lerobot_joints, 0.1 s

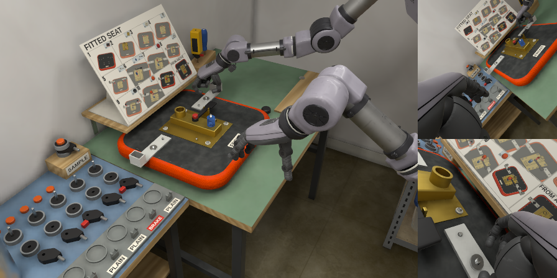R joints 30 10 51 14 -42 -7, 639 -364 81, 4 1 -100, 100 -2 4, 21, tips 15 21 108, 23 71 110, 5 43 74, -11 40 66, -27 37 59. L joints 10 36 124 52 -89 -18, 476 325 325, 6 6 -100, -74 67 0, 96, tips 15 12 123, 26 -105 124, 5 -106 125, -16 -106 122, -40 -102 103. Torso joints 578. Base. Camera 559 961 893, 5 -78 -62, -100 -4 -3
{"right_j1.pos": 29.6, "right_j2.pos": 9.6, "right_j3.pos": 51.3, "right_j4.pos": 13.8, "right_j5.pos": -42.4, "right_j6.pos": -7.5, "right_grip.pos": 22, "right_thumb_x.pos": 15.4, "right_thumb_y.pos": 21.2, "right_thumb_z.pos": 108.1, "right_index_x.pos": 23.1, "right_index_y.pos": 71.3, "right_index_z.pos": 109.8, "right_middle_x.pos": 5.0, "right_middle_y.pos": 43.4, "right_middle_z.pos": 73.9, "right_ring_x.pos": -11.3, "right_ring_y.pos": 39.9, "right_ring_z.pos": 65.7, "right_little_x.pos": -27.0, "right_little_y.pos": 37.5, "right_little_z.pos": 59.2, "left_j1.pos": 9.9, "left_j2.pos": 35.6, "left_j3.pos": 123.8, "left_j4.pos": 52.3, "left_j5.pos": -89.4, "left_j6.pos": -17.7, "left_grip.pos": 100, "left_thumb_x.pos": 15.1, "left_thumb_y.pos": 12.0, "left_thumb_z.pos": 123.1, "left_index_x.pos": 25.9, "left_index_y.pos": -105.5, "left_index_z.pos": 124.4, "left_middle_x.pos": 5.0, "left_middle_y.pos": -106.2, "left_middle_z.pos": 125.3, "left_ring_x.pos": -16.1, "left_ring_y.pos": -106.3, "left_ring_z.pos": 121.7, "left_little_x.pos": -39.7, "left_little_y.pos": -102.1, "left_little_z.pos": 103.2, "t1.pos": 578.0, "forward.pos": 0.0, "left.pos": 0.0, "turn_left.pos": 0.0}

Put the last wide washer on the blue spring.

{"right_j1.pos": 20.1, "right_j2.pos": 13.4, "right_j3.pos": 67.9, "right_j4.pos": 17.6, "right_j5.pos": -49.9, "right_j6.pos": -7.1, "right_grip.pos": 22, "right_thumb_x.pos": 15.3, "right_thumb_y.pos": 21.3, "right_thumb_z.pos": 108.1, "right_index_x.pos": 23.3, "right_index_y.pos": 71.8, "right_index_z.pos": 109.1, "right_middle_x.pos": 5.0, "right_middle_y.pos": 43.4, "right_middle_z.pos": 73.4, "right_ring_x.pos": -11.4, "right_ring_y.pos": 40.4, "right_ring_z.pos": 65.2, "right_little_x.pos": -27.0, "right_little_y.pos": 37.5, "right_little_z.pos": 59.3, "left_j1.pos": 10.0, "left_j2.pos": 35.5, "left_j3.pos": 123.8, "left_j4.pos": 52.3, "left_j5.pos": -89.4, "left_j6.pos": -17.8, "left_grip.pos": 100, "left_thumb_x.pos": 15.0, "left_thumb_y.pos": 11.9, "left_thumb_z.pos": 123.1, "left_index_x.pos": 25.9, "left_index_y.pos": -105.4, "left_index_z.pos": 124.4, "left_middle_x.pos": 5.0, "left_middle_y.pos": -106.2, "left_middle_z.pos": 125.3, "left_ring_x.pos": -16.1, "left_ring_y.pos": -106.3, "left_ring_z.pos": 121.7, "left_little_x.pos": -39.7, "left_little_y.pos": -102.0, "left_little_z.pos": 103.2, "t1.pos": 578.0, "forward.pos": 0.3, "left.pos": 0.1, "turn_left.pos": 0.0}
